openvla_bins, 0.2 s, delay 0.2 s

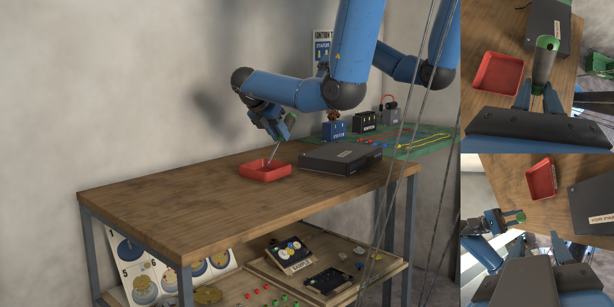R 286 -187 1413, -45 87 -20, 63 47 62, 54. L 153 -54 1342, 52 65 56, 72 2 -69, 26. Base. Camera 427, -4 -97 -24

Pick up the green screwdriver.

124 134 126 128 128 128 146 141 123 135 137 133 129 0 128 128 128
